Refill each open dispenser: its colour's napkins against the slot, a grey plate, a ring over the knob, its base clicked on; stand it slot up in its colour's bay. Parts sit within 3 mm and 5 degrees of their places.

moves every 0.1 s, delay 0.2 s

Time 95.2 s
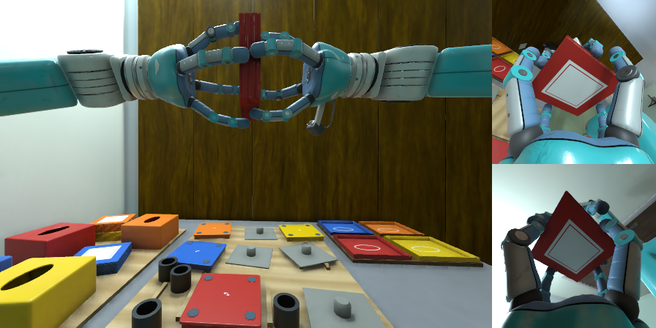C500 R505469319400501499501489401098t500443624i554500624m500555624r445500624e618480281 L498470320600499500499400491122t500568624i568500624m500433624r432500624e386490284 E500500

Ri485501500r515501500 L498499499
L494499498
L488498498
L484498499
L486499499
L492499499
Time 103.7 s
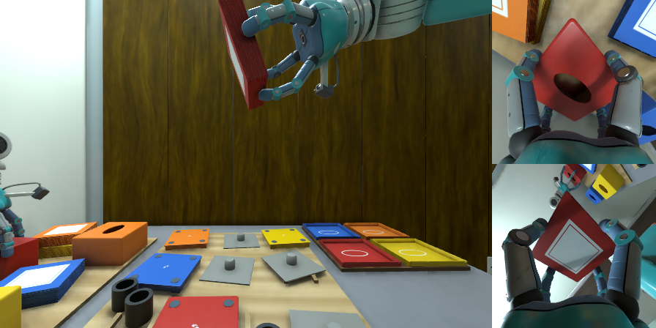C500 R503464316406535500496491400097t500444624i554500624m500554624r446500624e614453277 L364546345499600500600501494111t500562625i564500625m500438625r436500624e373484274 E500500

Ri489503500m500487500r511503500 L501484499
Rt500506500i489503500m500488500r511503500 L503471500501500498500
Ri490503500r510503500 L508462501500500496500
Rt500506501i490503501r510503501 L516461502500500491500
Ri490503500r510503500 L525467503500500486500
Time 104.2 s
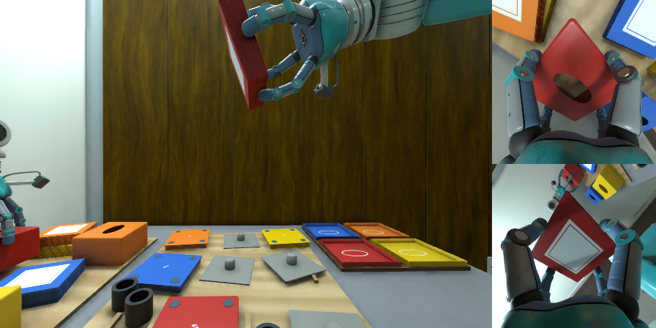C500 R503464316406535500496491400097t500443624i554500624m500554624r445500624e614453277 L365537346501600501600499494111t500562625i564500625m500438625r436500624e373482273 E500500

Ri489503500r511503500 L531475504500499483500
Rt500509501i485503500m500485500r515503500 L534480504500499482500
Rt500511501i482503500m500482500r518503500 L534481503500500481500
Ri482503500r518503500 L534481501500500481500
Rt500511500i483503500r518503500 L535482499499500481500e501499501
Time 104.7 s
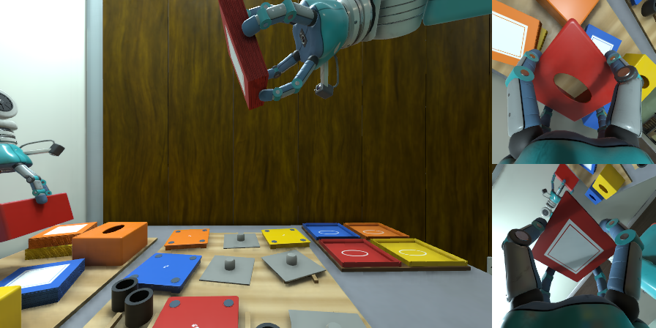C500 R503464316406535500496491400098t500443624i555500624m500554624r445500624e614453277 L381523348529596501595471495111t500562625i564500625m500438625r436500624e376478276 E500500

Ri483503500r517503500 L535482498499499480500e499501498
Ri483503500r517503500 L535481497500499480500e497507499
Ri484503500r517503500 L534482496500500481500e496510497
Rt500509501i484503500m500484500r516503500 L535482495500500481500e495508496
Rt500508501i485503500r515503500 L535483493499500481500
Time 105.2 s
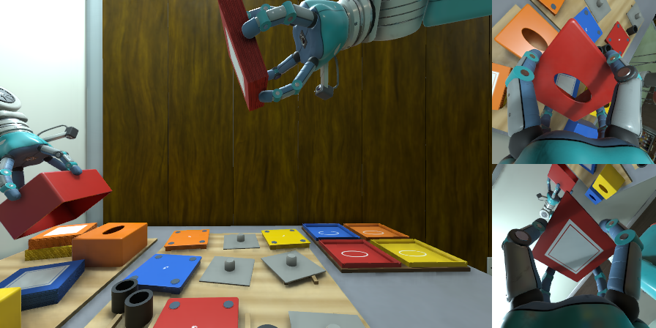C500 R503464316406535500496491400096t500444624i554500624m500554624r446500624e614453277 L401514348562578500578438496111t500562625i564500625m500438625r436500624e376480276 E500500

Ri486503500m500485500r514503500 L535482492499500481500
Rt500508500i487503500r513503500 L535483490500499481500
Ri487503500r513503500 L535482489500499480500
Ri487503500r513503500 L535482488499500480500
Rt500507500i487503500m501486500r513503500 L535483487499500481500
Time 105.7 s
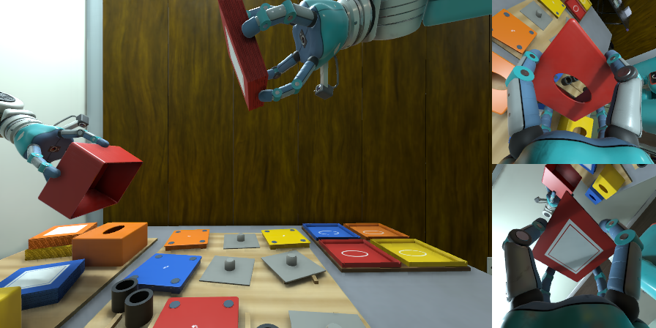C500 R503464316406535500496491400097t500444624i554500624m500554624r446500624e614453277 L422504344586551501551414497111t500562625i564500625m500438625r436500624e372485273 E500500

Ri487503500r513503500 L536483485500500481500
Ri488503500m501487500r512503500 L536483484500500481500
Rt500507501i488503500r512503500 L536483483499500480500e497518493
Ri488503500r512503500 L536483481499500480500
Ri488503500r512503500 L536483480500500481500
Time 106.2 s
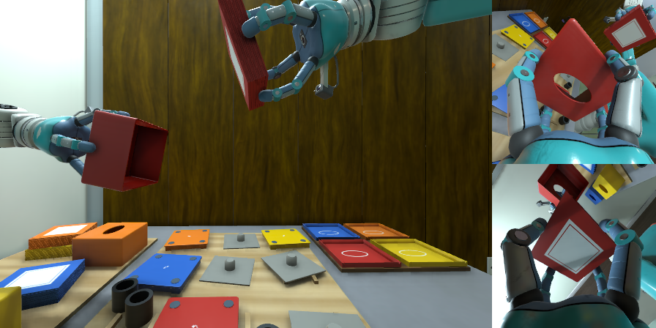C500 R503464316406535500496491400097t500443624i554500624m500554624r446500624e614453277 L442494337599517500517401499111t500562625i564500625m500438625r436500624e369494268 E500500

Ri487503500m501486500r513503500 L537483478500501481500
Rt500509500i486503500m501485500r514503500 L538483478499501481500
Ri485503500m501484500r515503500 L541482478499500482500
Ri485503500m501484500r515503500 L543481480500500484500
Rt500509501i485503500m501484500r515503500 L541482485500500489500
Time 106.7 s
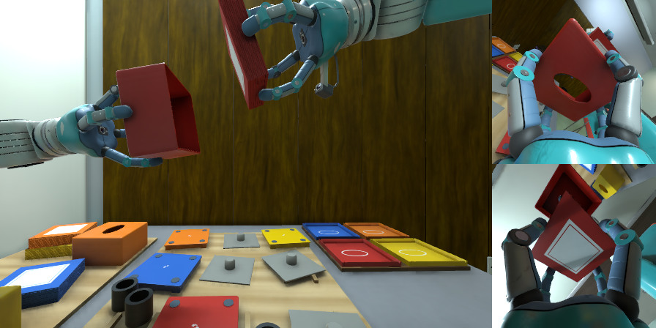C500 R503464316406535500496491400098t500443624i554500624m500554624r446500624e614453277 L463484326598481500481402500111t500562625i564500625m500438625r436500624e371507266 E500500

Ri486503500m501485500r514503500 L533486491500500494500
Rt500508501i486503500m501485500r514503500 L520492495500500497500
Ri486503500m501485500r514503500 L509496498
Ri486503500m501485500r514503500 L503497499i457500499m500540498
Rt500509500i486503500m501484500r515503500
